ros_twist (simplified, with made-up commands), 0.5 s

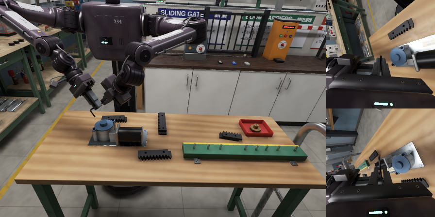R 497 -6 176, 35 61 -71, -35 -61 -71, 13. L 469 20 182, -35 -61 -71, 35 62 -70, 5. Base. Camera 1147 228 587, -84 4 -54, 2 100 5

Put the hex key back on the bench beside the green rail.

right_twist: {linear: {x: -0.005, y: -0.010, z: 0.010}, angular: {x: 0.00, y: 0.00, z: 0.00}}
right_gripper: {position: 0.022}
left_twist: {linear: {x: 0.000, y: 0.000, z: 0.000}, angular: {x: 0.00, y: 0.00, z: 0.00}}
left_gripper: {position: 0.000}
cmd_vel: {linear: {x: 0.000, y: 0.000}, angular: {z: 0.000}}
